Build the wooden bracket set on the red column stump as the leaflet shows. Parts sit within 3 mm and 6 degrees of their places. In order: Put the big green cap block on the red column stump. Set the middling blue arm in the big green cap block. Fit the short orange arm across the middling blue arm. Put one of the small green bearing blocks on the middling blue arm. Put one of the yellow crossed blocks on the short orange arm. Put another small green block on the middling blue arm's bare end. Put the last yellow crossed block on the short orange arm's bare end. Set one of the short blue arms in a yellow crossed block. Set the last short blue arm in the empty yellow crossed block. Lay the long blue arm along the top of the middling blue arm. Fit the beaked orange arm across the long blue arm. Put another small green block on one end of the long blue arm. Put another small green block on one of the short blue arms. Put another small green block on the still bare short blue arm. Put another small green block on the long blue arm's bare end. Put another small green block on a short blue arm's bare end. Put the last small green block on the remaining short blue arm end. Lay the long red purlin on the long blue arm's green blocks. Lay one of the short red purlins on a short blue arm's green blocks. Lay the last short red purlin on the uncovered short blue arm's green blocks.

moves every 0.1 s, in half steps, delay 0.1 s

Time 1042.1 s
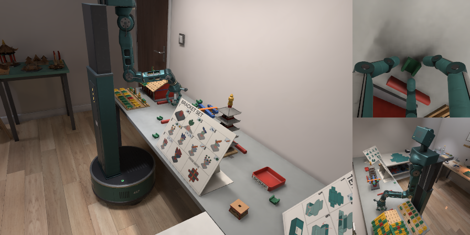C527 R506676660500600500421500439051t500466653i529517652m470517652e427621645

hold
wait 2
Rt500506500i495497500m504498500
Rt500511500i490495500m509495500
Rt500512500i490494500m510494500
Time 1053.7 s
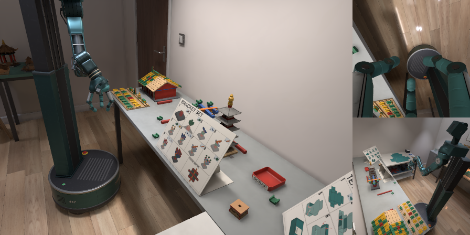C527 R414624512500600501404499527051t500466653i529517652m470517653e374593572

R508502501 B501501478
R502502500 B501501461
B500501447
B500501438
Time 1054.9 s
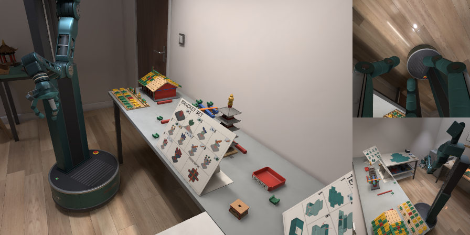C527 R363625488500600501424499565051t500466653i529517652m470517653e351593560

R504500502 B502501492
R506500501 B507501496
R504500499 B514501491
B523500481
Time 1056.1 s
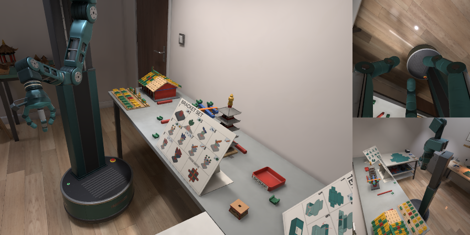C527 R367625463500600501441499580051t500466653i529517652m470517653e372593535

B570495451
B569495452
B567495454
B564496457
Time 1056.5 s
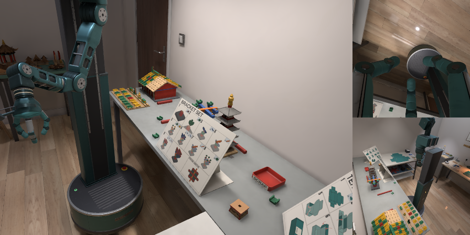C527 R369625440500600501456499590051t500466653i529517652m470517653e384593514

B560496462
B555496465
B549497469
B542497476
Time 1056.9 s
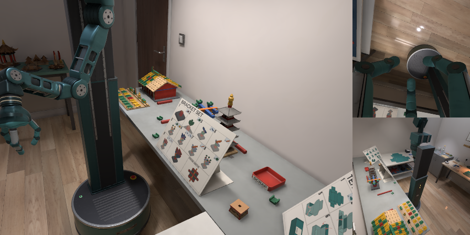C527 R368625423500600501467499594051t500466653i529517652m470517653e393593493

B534498480
B526498486
R500498504 B517498492
B508498498
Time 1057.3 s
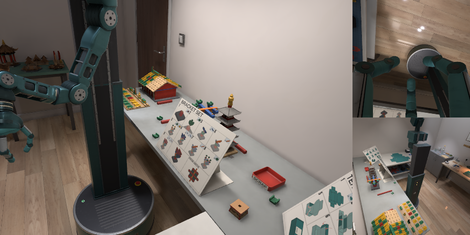C527 R367625414500600502473499596051t500466653i529517652m470517653e397593481

hold
R498498504
hold
hold
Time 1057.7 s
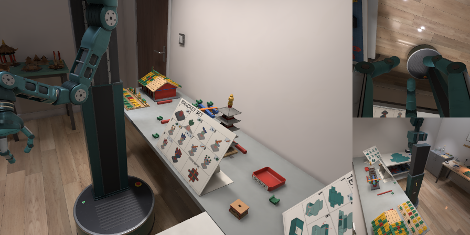C527 R368625413500600501473499596051t500466653i529517652m470517653e398593479

hold
hold
hold
hold
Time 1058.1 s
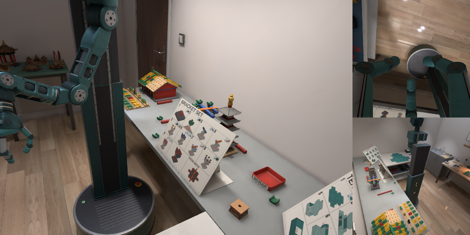C527 R368625413500600501473499596051t500466653i529517652m470517653e397593479

R522500515500490500500 B500500500
R548500530500478500500
R576500545500468500500
R597500557500458500500
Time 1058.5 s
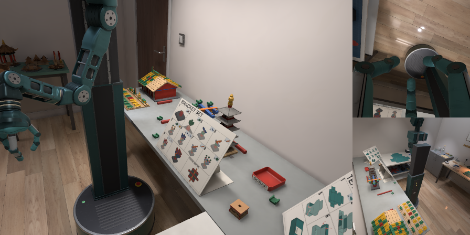C527 R374625417500600501463499593051t500466653i529517652m470517653e400595482

R609500565501452498500
R614500568499450497500
R613500570495450497500
R613500570490450497500
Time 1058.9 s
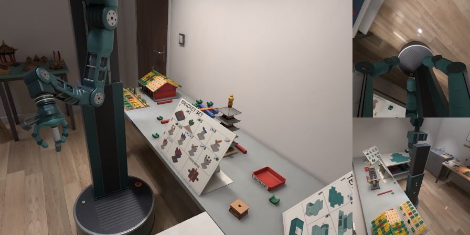C527 R398625432500600499432500574051t500466653i529517652m470517653e411602493

R613500570489450499500
R613502570490450497500
R615502570493450497500
R614500568495450496500
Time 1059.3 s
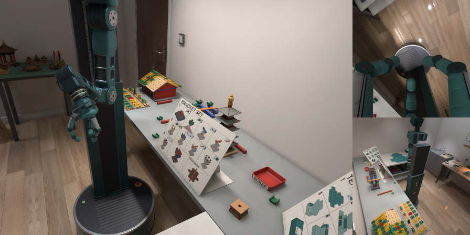C527 R423625447501600491410505543051t500466653i529517652m470517653e421606509

R611500569499450497500
R612502571503450499500
R607504578504450500500
R602508584506450501500
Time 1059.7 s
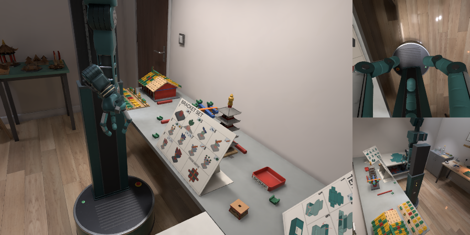C527 R447625462504600492400505507051t500466653i529517652m470517653e423606521

R593510593509450504500
R582512601510450507500
R570516609508450506500
R559522617505450503500
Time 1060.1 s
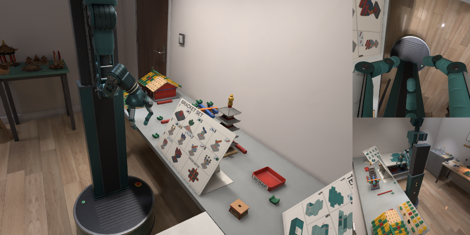C527 R466627483501600498405500470051t500466653i529517652m470517653e418605525

R545524624504452500500
R533526626503452499500
R523528628503450499500
R518530630503450499500
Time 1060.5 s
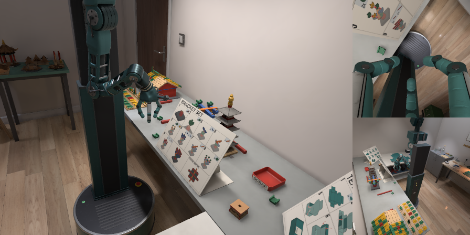C527 R474632507499600499419499441051t500466653i529517652m470517653e409604524

R514530629503452499500
R514530629503452499500
R515530631503452499500
R515530631503452499500
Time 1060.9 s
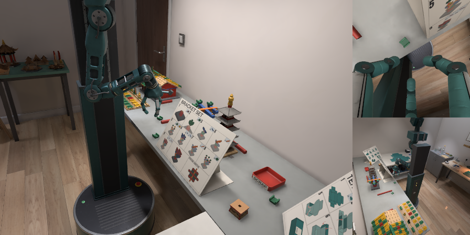C527 R477638534499600499446499416051t500466653i529517652m470517653e407604515

R513530630503452499500
R512530632503450499500
R514528633503450499500
R515528631503452499500
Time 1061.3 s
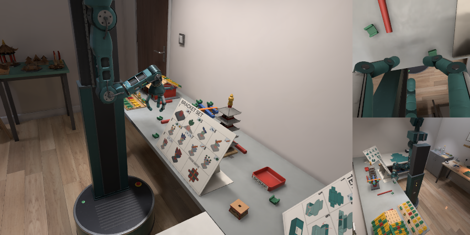C527 R480645566500600499486499401051t500466653i529517652m470517653e421606515

R514528624504454502500
R512524614504458502500
R510518591503468499500
R506512563503478499500
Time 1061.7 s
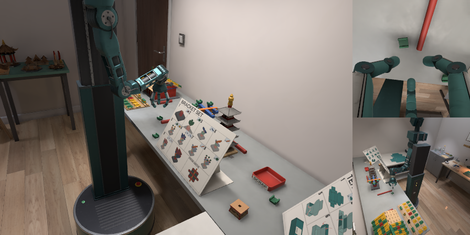C527 R482650589500600499515499401051t500466653i529517652m470517653e437604528

R502506532502488501500
hold
hold
hold
